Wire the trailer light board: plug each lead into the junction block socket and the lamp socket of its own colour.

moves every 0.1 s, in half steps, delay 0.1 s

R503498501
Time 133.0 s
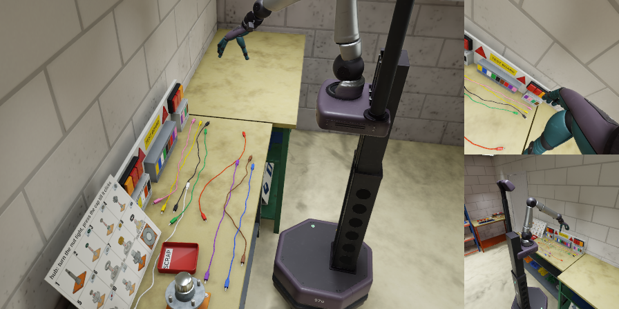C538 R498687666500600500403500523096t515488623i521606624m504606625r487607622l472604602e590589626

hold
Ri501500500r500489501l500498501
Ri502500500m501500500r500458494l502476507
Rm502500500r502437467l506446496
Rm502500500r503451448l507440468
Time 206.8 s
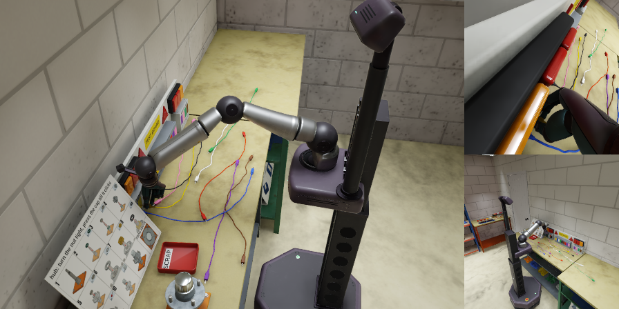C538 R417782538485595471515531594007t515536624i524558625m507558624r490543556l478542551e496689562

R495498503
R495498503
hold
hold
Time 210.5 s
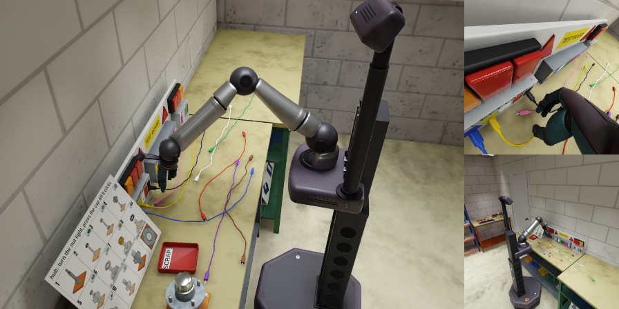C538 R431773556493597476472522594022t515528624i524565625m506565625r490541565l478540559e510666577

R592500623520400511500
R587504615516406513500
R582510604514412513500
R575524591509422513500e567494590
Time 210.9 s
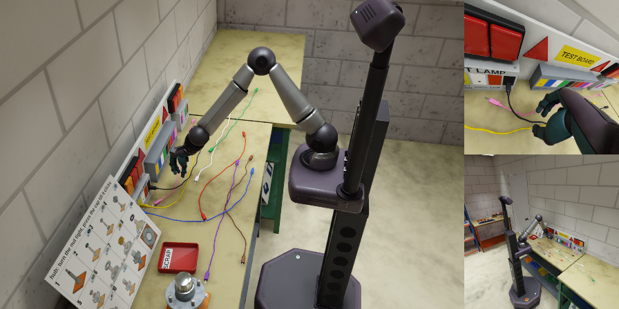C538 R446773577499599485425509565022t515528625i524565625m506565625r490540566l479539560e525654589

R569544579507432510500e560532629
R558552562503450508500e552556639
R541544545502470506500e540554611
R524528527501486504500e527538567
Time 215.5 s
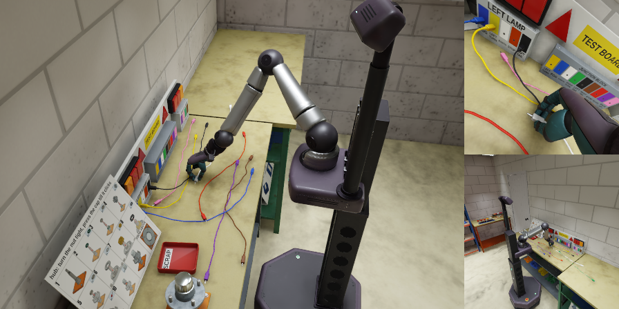C538 R459794591497599490402500522007t515536624i523558625m506559624r490542556l478541551e534673621

R498448489496512501500
R490418475491532501500
R481402455487556502500t503523490i498487495m500490495r500501500e495414411
R470404436486574505500t503525490i498486495m500489495e483426402
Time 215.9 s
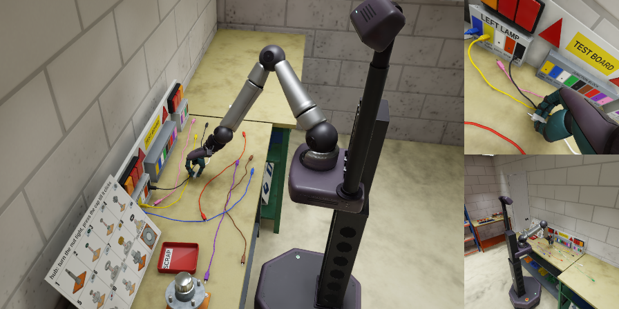C538 R458785589496599487405500531007t515536624i523558625m506559624r490543556l478542551e535666616

R464426416485584506500t504525489e463458411
R458456400484588509500
R455482390484590511500t503524490i497487495
R452500385485590513500t503523491m498490495
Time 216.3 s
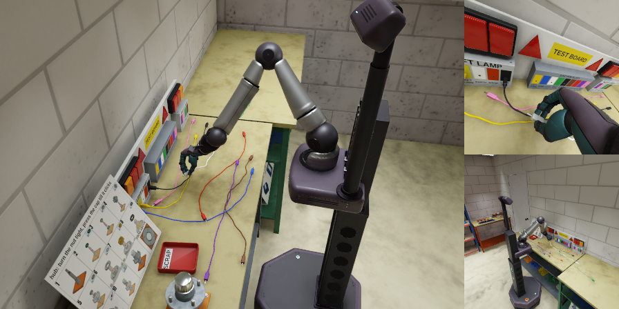C538 R450773573483597483434502575007t515536624i524558625m507559624r490543556l478542551e527658599

R451510380487590514500t503522491i497488495
R450512379489590515500t503521491
R448516383493590517500t503521492m500491496
R443520393494590519500
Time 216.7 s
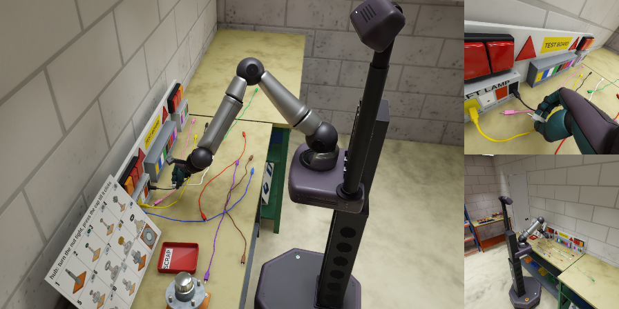C538 R440775554467594489478504598007t515536624i523558625m505559624r490543556l478542551e510668583

R436530418497580517500t504522491i498487495m500490496
R430538451499560513500
R434540482500538507500
R448532502499520506500
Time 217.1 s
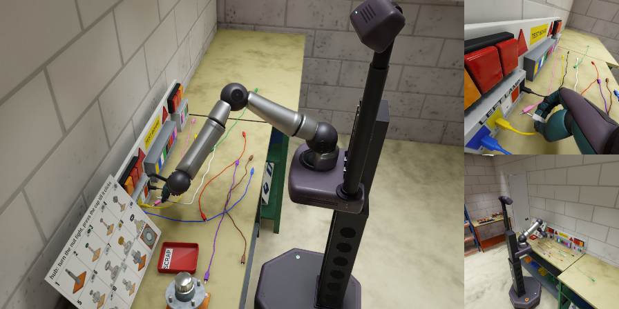C538 R430780544459591501514505599007t515536624i523558625m506559625r490543556l478542551e500680570

R468520507
R485508506
Rt503521491i498488495m500491495
hold
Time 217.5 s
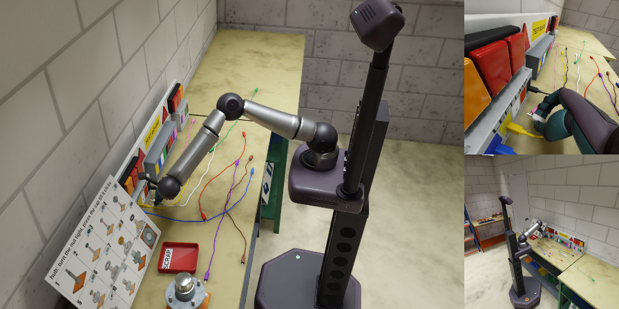C538 R424783544458590504520506598007t515536624i523558625m506559625r490543556l478542551e496688566

hold
hold
Rt504523491i497487495m499490496
Rt504524490m498489495
hold
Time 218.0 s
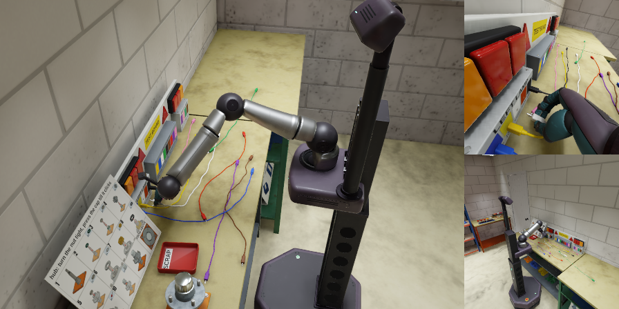C538 R424783544457590503520506598007t515536624i523558625m507559624r490543556l478542551e496688566

Ri498486494
Rm500490495
hold
hold
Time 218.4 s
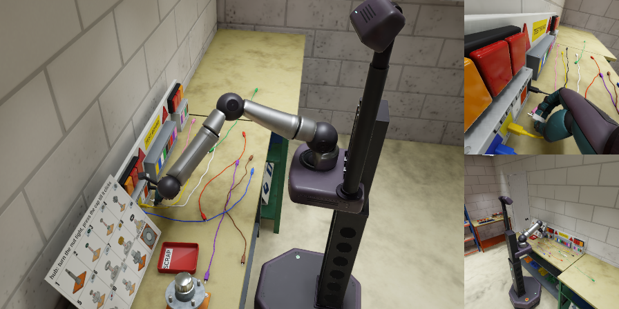C538 R424783544457590503520506598007t515536624i523558625m505559624r490543556l478542551e496688566

R495494503498498487500
R487492506495496472500
R477488509492494457500
R472488509490494451500
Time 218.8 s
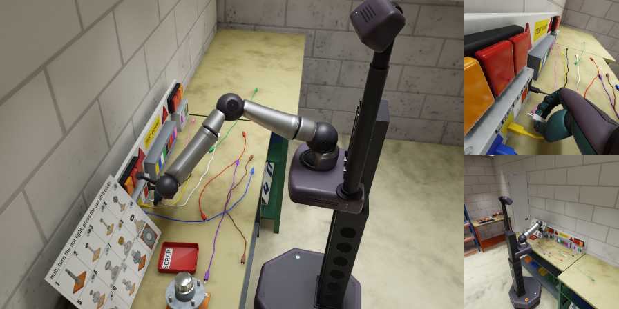C538 R424783544463593502519505598007t515536624i523558625m506559624r490543556l478542551e496689566

R474488508492494457500
R480490506494496467500
R486494505
R491496504
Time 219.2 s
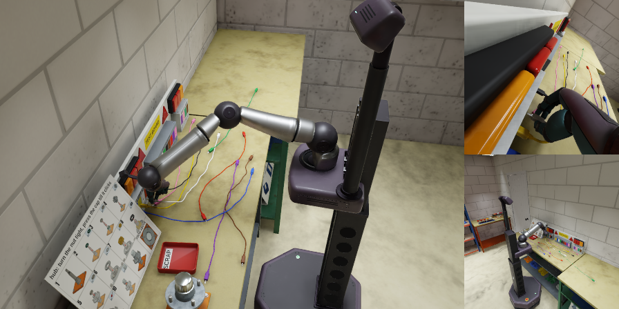C538 R420782546487599497517505598007t515536624i523558625m506559624r490543556l478542551e494696564

R494498502499500498500
R497498502
R498498501
hold
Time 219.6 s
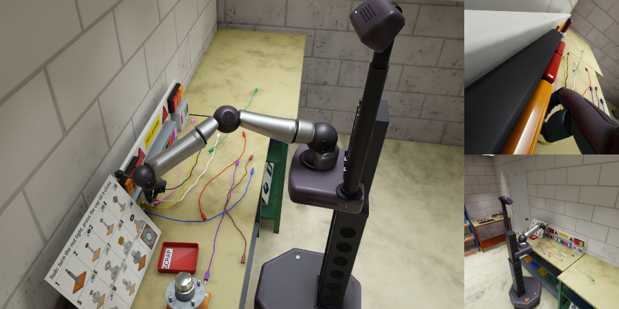C538 R418781546490599497517505598007t515536624i523558625m506559624r490543556l478542551e493699562

R498498501t503523490
R497498502
R495498503
R495498503
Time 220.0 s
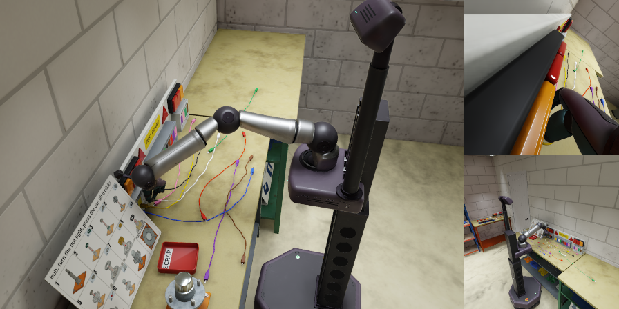C538 R418781546490599497517505598007t515536624i523558625m506559624r490543556l478542551e493699562

hold
hold
hold
hold
hold
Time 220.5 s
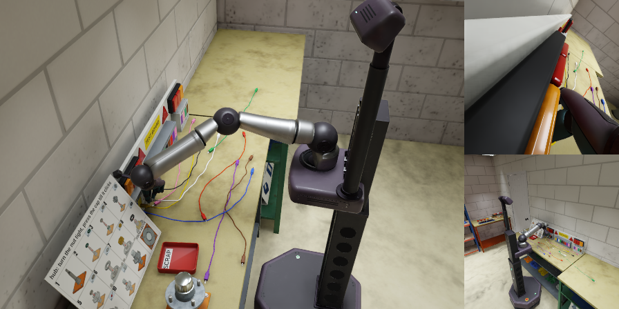C538 R417782546490599497517505598007t515536623i523558625m506559624r490543556l478542551e493700561

R497498502501500504500t505535482i497480490m499484491
R492498503501500509500t506539478i496478489m499482490
R488496504t507540478i497477489m500481490
R485494506t507540477
R480494506
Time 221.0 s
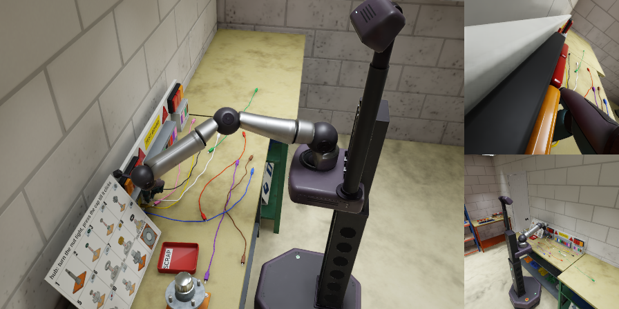C538 R416782546487599497517505598006t514537623i523557625m506558624r490543556l478542551e493700561

R478494508i497476488
hold
R487494506
hold
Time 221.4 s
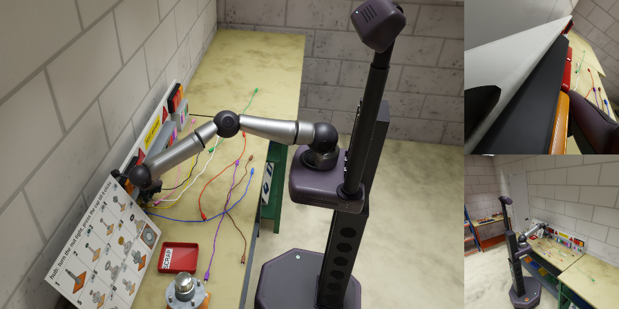C538 R414782546488599497517505598006t513537623i521558625m505558624r490543556l478542551e493702559

hold
hold
R495494503
R499496503
R506496501
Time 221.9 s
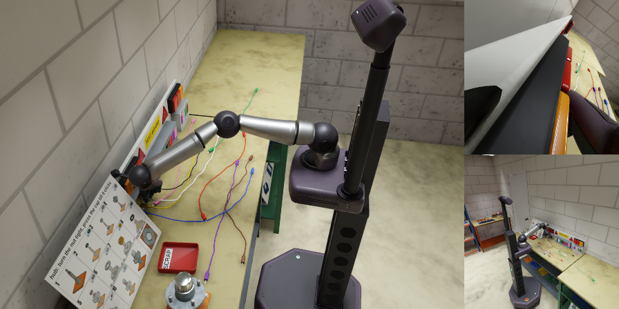C538 R414782546488599497517505598006t512537623i521558625m505558624r490543556l478542551e493702559

R508496502t507531485i499481492m500485493
Rt502511497i500493498m500495498
R504496502t499499500i498501500m500501500
Rt498498500i497503500m500503500
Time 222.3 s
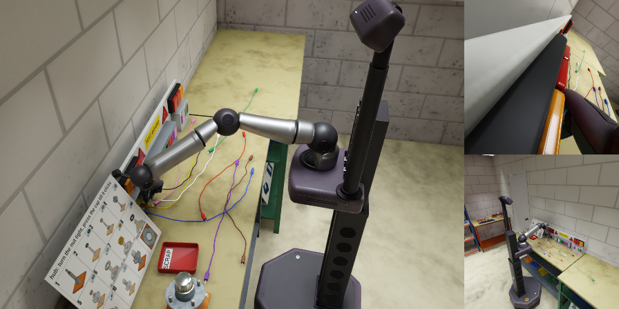C538 R415782547487599497517505598008t514535624i524558625m505559624r490543556l478542551e493701561

Rt499496499i499505500m500505500
Rt500493500i500507500m500507500r500498503l500499504
R504496502t501495500i501505500m501504500r500499503l500499503
R513484501i501502500m501501501r500498506l501498506
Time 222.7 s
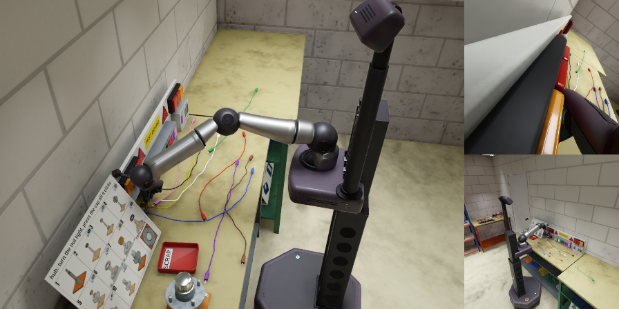C538 R415781546487599497517505598021t513529624i522565625m505565624r490542558l478541553e493700561

R525470497500494500500t501500500i501500500r500499504l501500503
R547458494500472500500l500500503
R568458492500446500500t501500501r500500502l500500502
R581464490502422499500r500500502
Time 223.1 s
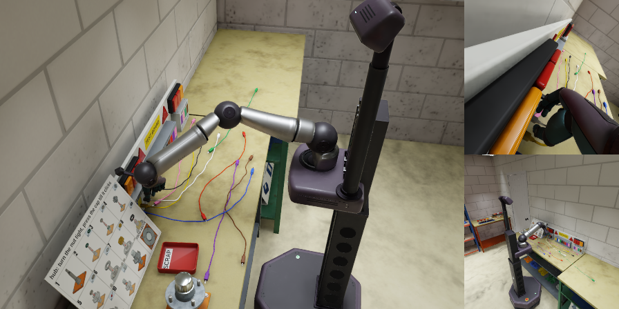C538 R419777546487599496510505599022t514528624i523565625m506565625r490541562l478540557e494695564

R584474491502408499500r500500502
R582484489503402498500r500500502l501500501
R582492489504400499500
R582496489503400501500e560434573
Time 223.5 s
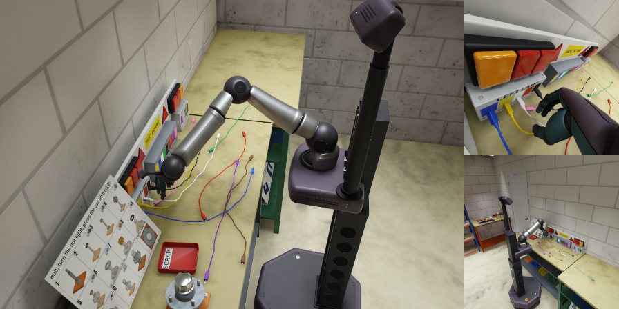C538 R433773544491599492454503589022t515528625i523565625m506565625r490541565l479540559e505674579

R582498489503398501500e561444574
R581498490502398499500
R580498489503398501500
R580502489501400502500
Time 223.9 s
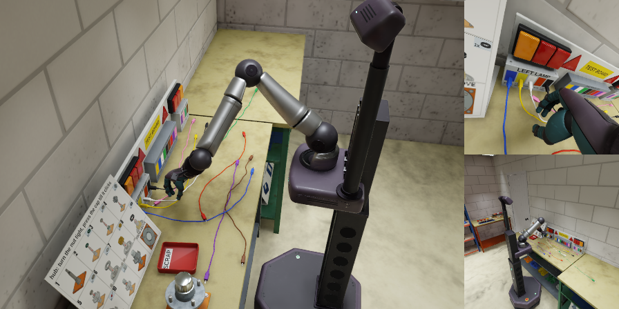C538 R446773542496599490413502549022t515528625i523565625m506565625r490541566l479540559e515665591

R580504489501400502500
R575514489501400502500e549488561
R571522490501402502500e537500557
R565534492498410501500e522516553
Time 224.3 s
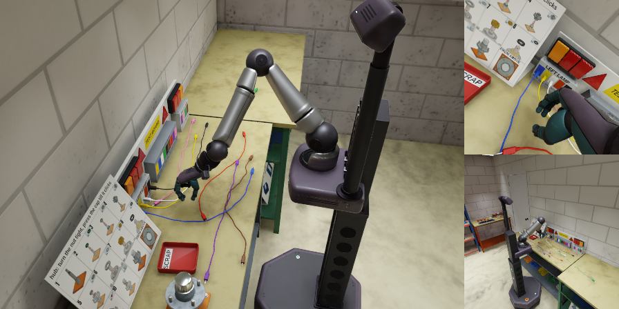C538 R457774540501599490400501502022t515528625i523565625m506565625r490541566l479540559e522661597

R559542494498424501500
R549540493498446501500
R538532495498468501500
R524520496
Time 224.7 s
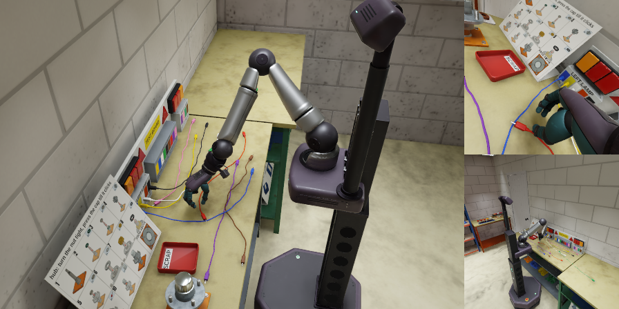C538 R466780538504599491408500461022t515528625i523565625m506565625r490541566l479540559e525664605

R512510499
hold
hold
hold
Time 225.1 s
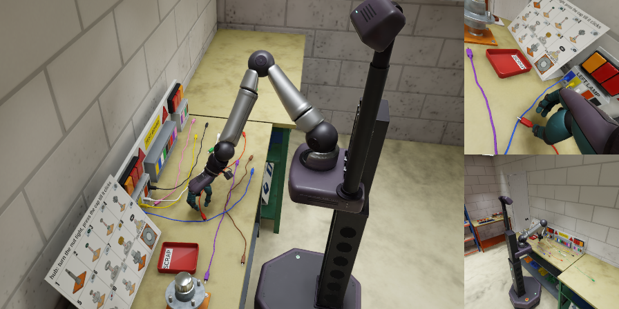C538 R468782538504599490409500458022t515528625i523565625m506565625r490541566l479540559e524668608

R503506498500500500500
R507514495
R510528490500498500500
R514540488
R512544489500498500500
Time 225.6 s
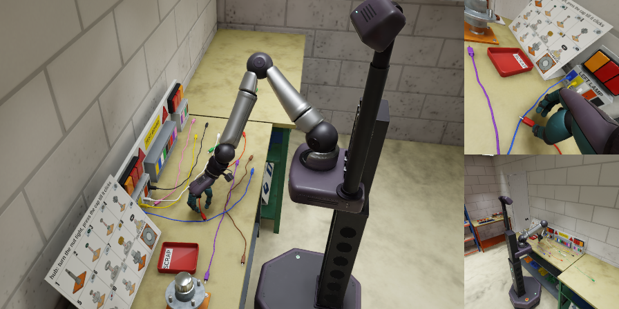C538 R469785537504599490409500458022t515528625i523565625m506565625r490541566l479540559e523670609

R509542492
R505532497
R504522499
R503512501e497522509
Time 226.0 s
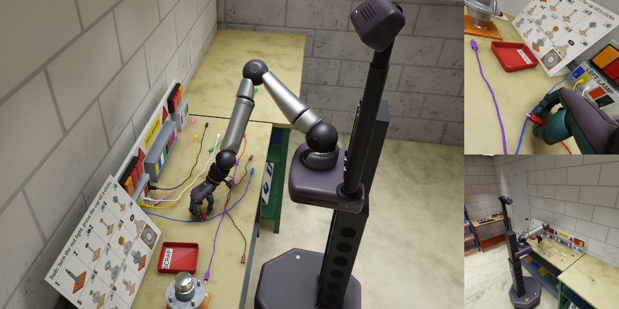C538 R470792536505599490410500457022t515528625i523565625m506565625r490541566l479540559e519679613

R503506501t500506500i500496500m500495500
R503504501
Rt500506500i500495500m500494500
R501502502t500504500i500495500m500495500
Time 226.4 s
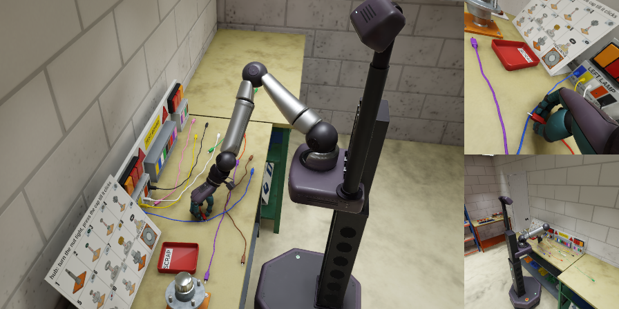C538 R470793536504599490410500457012t515534625i523561625m506560625r490541566l479540559e519682614

Rt500501500i500495500
Rt501513495i499496498m500495497r500500499l500500499
Rt503524490i498492496m499491495r500500497l500500497
R503502501
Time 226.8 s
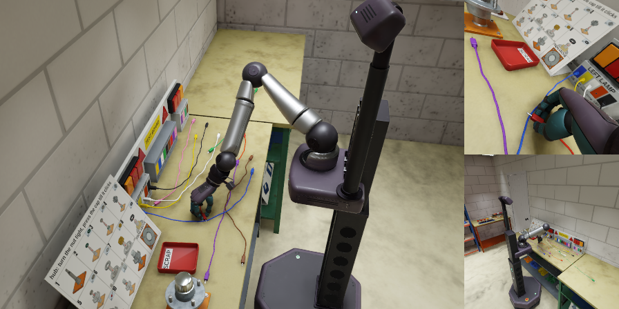C538 R470793536504599490410500457008t515536624i523560625m506559625r490541564l479540558e519682614

Ri499490496r500500497l501500498
Rt502524490i499487496m500488495r500500497l501501498
Rt502525489i498487495m500488494l501501498
Rr500500497l500500498
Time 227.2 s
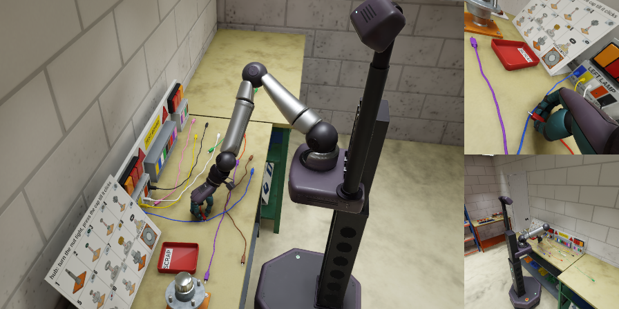C538 R470793536504599491410500457007t515537624i524559625m507558625r490541561l479540555e519682614

Rt502524490i498489496l500500498
Rt502523490m499489495r500501497l500500498
hold
Rt502522491i498490496m499490495l500501498
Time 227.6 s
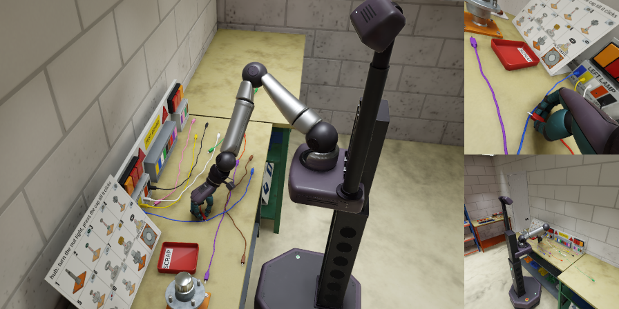C538 R470793536504599491410500457007t515537624i524559625m507558625r490541557l479541552e519682614

Rr500501499
Rt502521491
Rr499501499
R503490501t502523490
R503474501500504500500
R497454502497518499500t502524490i498488496m499488495
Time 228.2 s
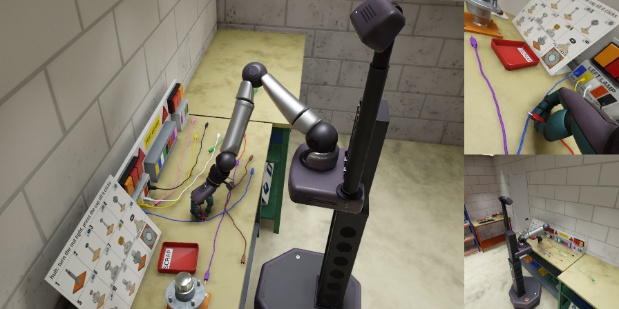C538 R470793536505599490410500457007t515537624i523559625m507559625r490542556l478541551e519682614

R490434507494542499500e522460497
R480428514491564497500e523468501
R471430518489578498500
R464440522487586499500t502523491i499489496m498489495
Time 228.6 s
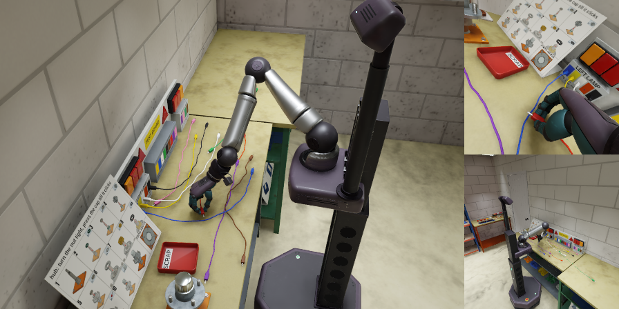C538 R468785536503599487403500474007t515537624i523559625m507559625r489542556l478541551e522676613

R458448524487588502500t502522491e493498490
R455456523485588503500t502521492i499490496
R452468526486588505500m500490495
R448480526487588506500t502520492
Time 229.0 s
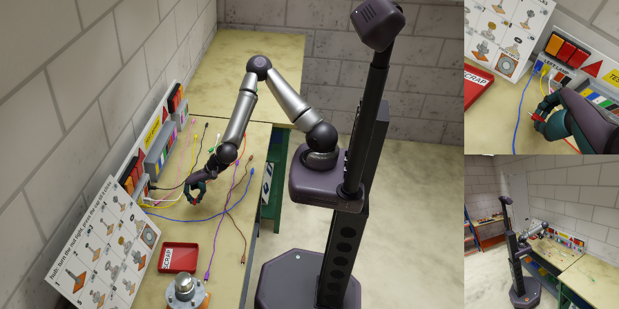C538 R460775540494598479404500529007t515537624i524559625m506559625r489542556l478541551e521675611

R444492529488588508500i498491497e453524460
R442502528490588510500e446536457
R442508528491590508500e441544453
R442512528492590510500e441546446
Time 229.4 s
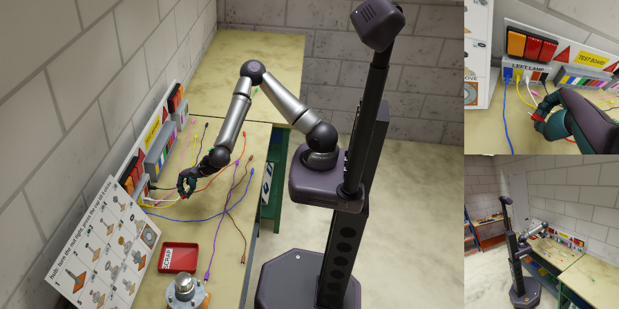C538 R450774545479596479430500571008t515537624i523560625m507559625r489543556l478541551e513679605

R441514526494590512500e440550442
R441516524495588513500e442556438
R440520522497588514500
R439526518499580513500
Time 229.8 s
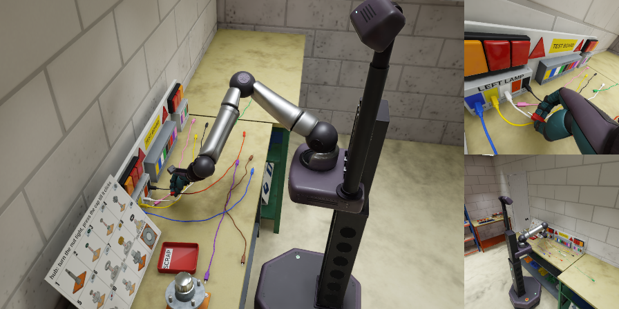C538 R441776549466593488467500594008t515537624i523560625m507559625r489543556l478541551e506685598

R437534514501568512500
R442534511500548507500
R454528510501528504500
R471518508
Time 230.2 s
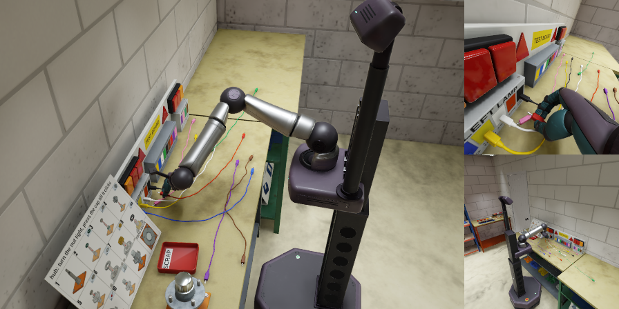C538 R429781552459591504510500600008t515537624i523560625m507559625r489543556l478541551e497697585

R486508505
hold
hold
hold
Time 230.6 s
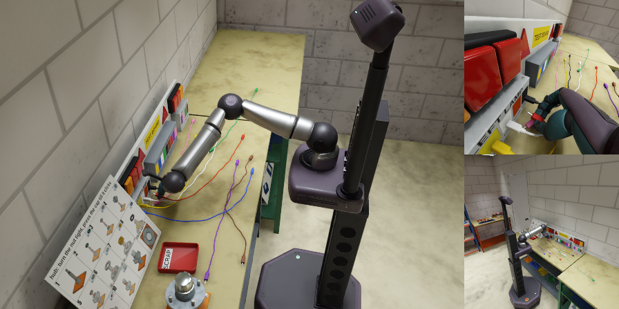C538 R426783553458591505513500599008t515537624i523560625m507559625r489543556l478541551e496699584

hold
R494496502498500487500
R486492505496500473500
R476488504495498457500
R473486507493498451500
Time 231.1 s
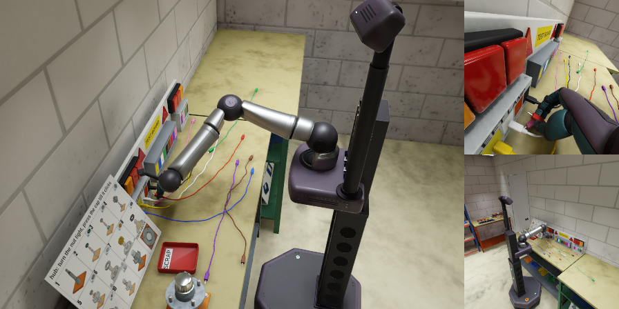C538 R424783553469595504512500599008t515537624i523560625m507559625r489543556l478541551e496700582

R473488507494498456500
R479490505496498469500
R485494503497500482500
R491496504
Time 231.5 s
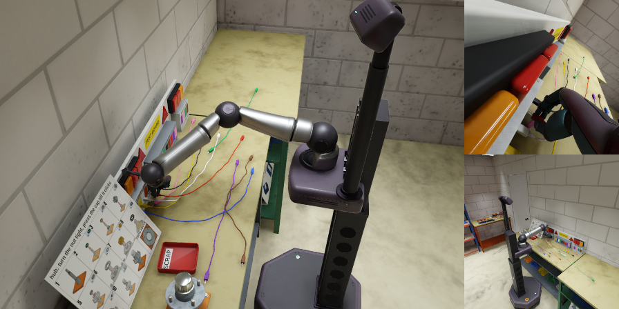C538 R421782554489599501511500599008t515537624i523560625m507559625r489543556l478541551e494703577

R493498505
R497498502
hold
R499498503
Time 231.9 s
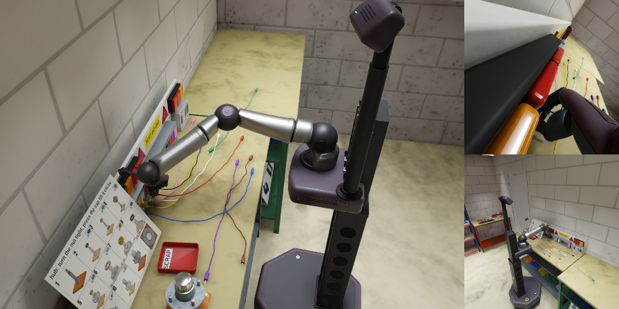C538 R420781554491600501512500599008t515537624i523560625m507559625r489543556l478541551e493705575

R499498503
R497498502
R495498503
R494498502
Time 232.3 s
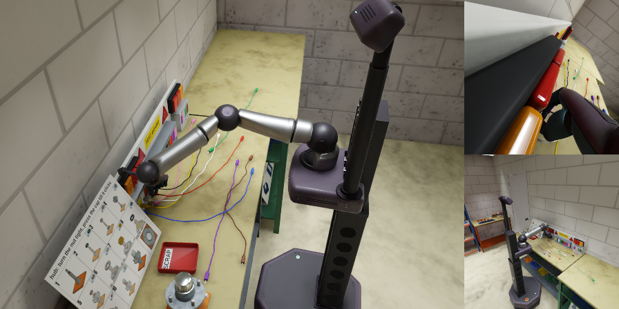C538 R419781554491600501512500599008t515537624i523560625m507559625r489543556l478541551e493705574

R495498503
hold
hold
hold
hold
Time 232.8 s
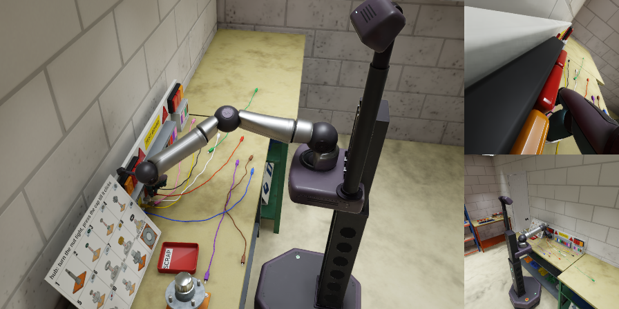C538 R418781554491600501512500599007t515537624i523559625m507558625r489543556l478541551e493705573

R497498502501498504500t504532484i498484493m498484491
R493498505500498507500t506540477i497479490m498479488
R489498505500500507500t507541476
R483496504499500506500
R477496506t506542475i493482492
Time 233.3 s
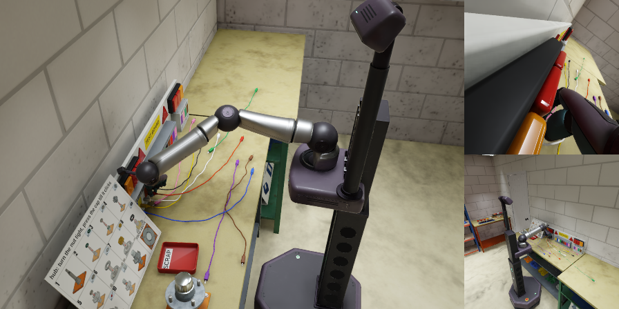C538 R418781555489599502512500599006t515536624i528557624m506557624r489543556l478541551e493705574

R476496504t507543474
R476496504
hold
Ri494481491
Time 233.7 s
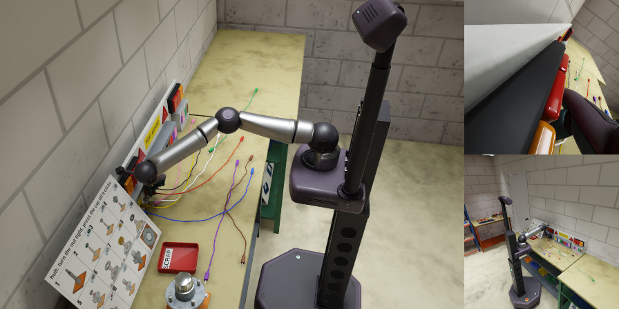C538 R417781555489599502512500599006t512536624i525557624m506558624r489543556l478541551e493707572

hold
hold
hold
hold
